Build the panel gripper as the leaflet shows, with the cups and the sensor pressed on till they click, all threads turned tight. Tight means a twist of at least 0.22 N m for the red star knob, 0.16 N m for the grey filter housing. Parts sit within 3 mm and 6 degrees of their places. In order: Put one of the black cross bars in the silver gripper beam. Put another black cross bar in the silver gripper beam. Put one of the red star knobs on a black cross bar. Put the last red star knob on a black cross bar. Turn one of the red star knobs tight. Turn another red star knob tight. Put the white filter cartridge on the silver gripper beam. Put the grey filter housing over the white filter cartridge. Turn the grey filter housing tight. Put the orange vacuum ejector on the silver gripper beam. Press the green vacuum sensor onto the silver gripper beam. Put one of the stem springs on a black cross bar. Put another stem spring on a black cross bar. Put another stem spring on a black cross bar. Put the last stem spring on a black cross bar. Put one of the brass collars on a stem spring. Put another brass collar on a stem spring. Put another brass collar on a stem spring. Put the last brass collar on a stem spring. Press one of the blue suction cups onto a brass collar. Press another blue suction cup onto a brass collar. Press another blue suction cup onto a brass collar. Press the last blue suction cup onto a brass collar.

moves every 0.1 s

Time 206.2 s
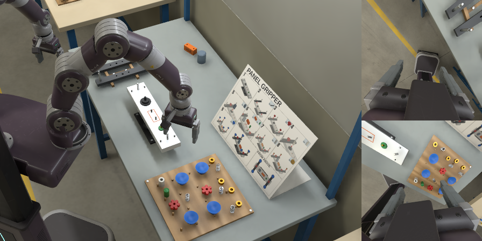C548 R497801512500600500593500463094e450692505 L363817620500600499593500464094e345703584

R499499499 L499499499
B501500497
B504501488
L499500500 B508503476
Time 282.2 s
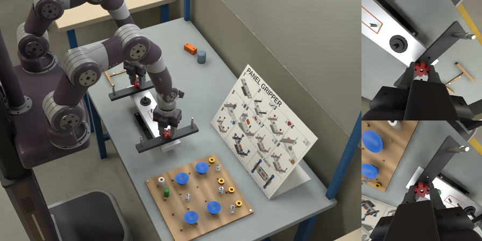C548 R484835542500600501410499544036e460713528 L451835609499600500422500562036e424714601

R499500499500543500500 L499500499500543500500
R499500499500522500500 L499500499500522500500
hold
R499500499500501500500
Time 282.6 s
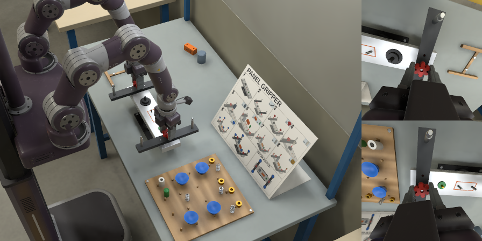C548 R484835542500600501434499575036e460713528 L451835609499600500451500587036e424713601

L499500499500500500500
hold
hold
R499500499500500500519 L499500499500500500519
hold
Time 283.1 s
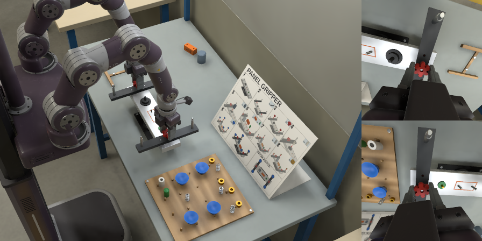C548 R484835542500600501435499576048e460713528 L451835609499600500452500588045e424714601

hold
hold
R499499500500496499500 L499499500500496500500
R499499500500489499500 L499499500500489500500
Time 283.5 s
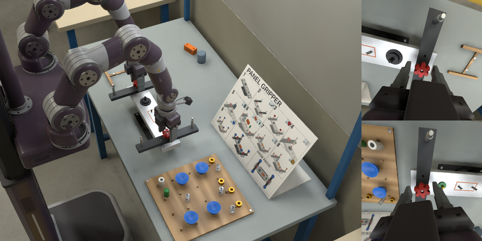C548 R484835542500600501433499574055e460713528 L451835609499600500450500586055e424714601

R499499500500477500500 L499499500500479500500
R500499500500462500500 L499499500500468500500
R500499500500452500500 L499499500500461500500
R499499500500449500500 L499499500500459500500
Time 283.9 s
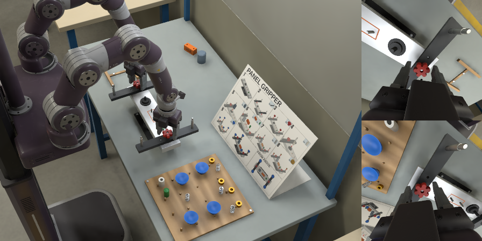C548 R484835542500600501408500540055e460713528 L451835609499600500422500563055e424714602

R499499499500448500500 L499499500500459500500
R499499499500448500500 L499499500500459500500
R499499500500448500500 L499499499501459500500
R499499500500449500500 L499500499501459500500
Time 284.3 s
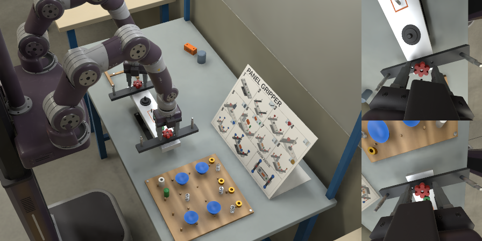C548 R484835542500600500411500455055e459713529 L451835609499600500400499498055e424713601

R499499500500449500500 L499500500500459500500
R499499499500448500500 L499499500500459500500
R499499500500448500500 L499499500500460500500
R499500500500448500500 L499499499500459500500
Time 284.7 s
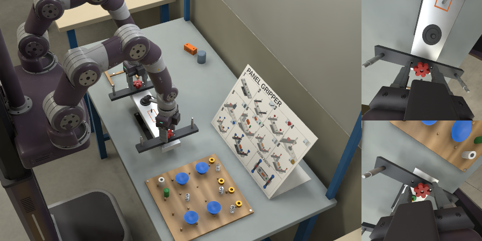C548 R484835542500600500469500405055e459713529 L451835609499600500420499440055e424714601

R499500500500448500500 L499499500500459500500
R499499499500449500500 L499499500500459500500
R499499499500449500500 L499499500500459500500
R499499500500448500500 L499499499500459500500
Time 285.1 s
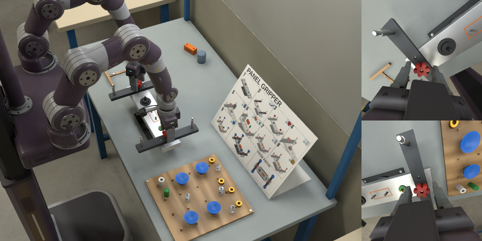C548 R484835542500600500536500407055e459713529 L451835609499600500463500407055e424714601

R499499500500448500500 L499500499500459500500
R499499500500449500500 L499500500500460500500
R500499499500449500500 L499499500500459500500
R499499499500448500500 L499499499500459500500
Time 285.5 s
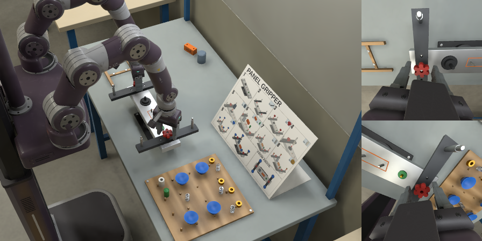C548 R484835542500600500595500468055e459713528 L451835609498600500531500405055e424714601

R499500500500448499500 L499499499500459500500
R499500500500448499500 L499499500500459500500
R499499500500449500500 L499499500500459500500
R499499500500449500500 L499500500500459500500
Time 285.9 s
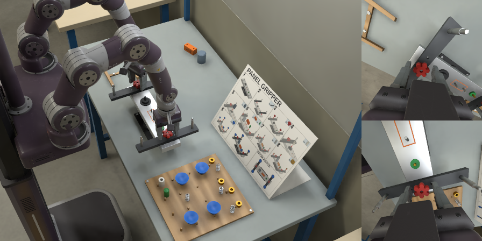C548 R484835542501600501590499544055e459713528 L451835609498600499581501441055e424714602

R499499500500448500500 L499500500500459499500
R499499499500448500500 L499499499500459499500
R499499499500458500500 L499499499500467500500
R499499500500479499500 L499499500500484500500
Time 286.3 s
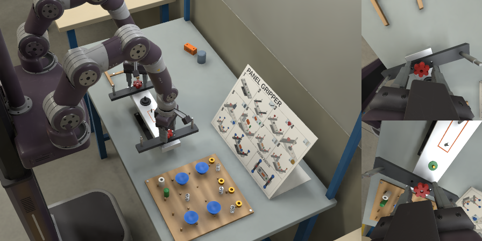C548 R484835542500600501537499593055e460713528 L451835609499600499600501495055e424714602

L499499500500496500500
R499499500500500500500
R499499499500500500460 L499499499500501500460
R499499499500500500460 L499499499500500500460
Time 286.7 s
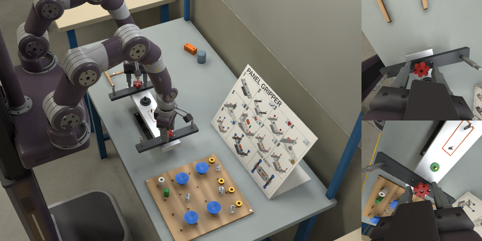C548 R484835542501600501532499595037e459713528 L451835609499600499600501499049e424714602

R499499500500500500463 L499499500500500500460
L499499500500500500490
R499499500500511500500 L499499500500510500490
R499499500500533500500 L499499500500531500490
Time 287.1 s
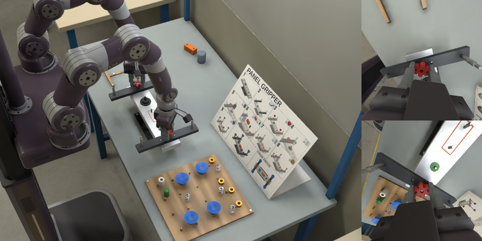C548 R484835542501600500538499592036e459713528 L451835609499600499600501493036e424714602

R499499500500549500500 L499499500500547500500
R500499500500554500500 L500499500500552500500
R500499500500554500500 L500499500500553500500
R500499500500554500500 L500499500500553500500
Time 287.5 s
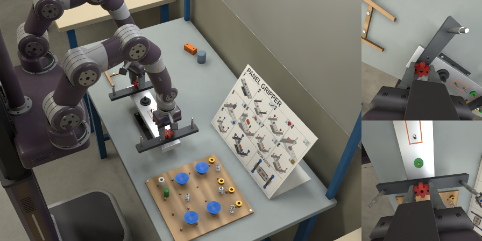C548 R484835542501600500592499539036e459713528 L451835609498600499568501427036e424714601

R500499500500555500500 L500500500500553500500
R500499500500555500500 L500500500500553500500
R500500500500554500500 L500500500499552500500
R500500500500555500500 L500500500499553500500
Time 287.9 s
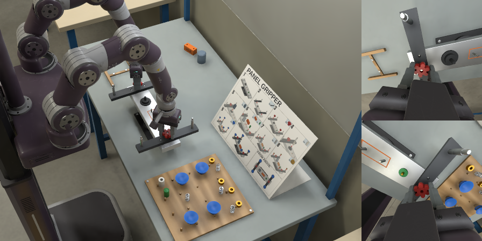C548 R484835542500600500591500459036e459714529 L451835609498600500495500400036e424714601

R500500500500555500500 L500500500499553500500
R500500500500554499500 L500500500499553500500
R500500500500554499500 L500500500499552500500
R500500500500555500500 L500500500499552500500
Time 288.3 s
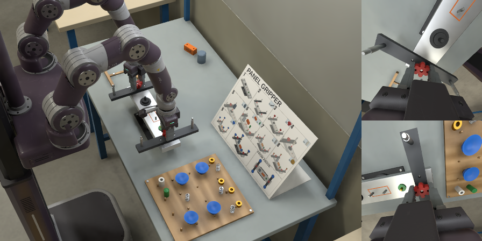C548 R484835542500600500541500409036e459714529 L451835609499600500432499427036e424714601

R500500500500555500500 L500500500499549500500
R500500500500554500500 L500500500499541500500
R500500500500555500500 L500499500499532500500
R500500499500555500500 L499499500500525500500
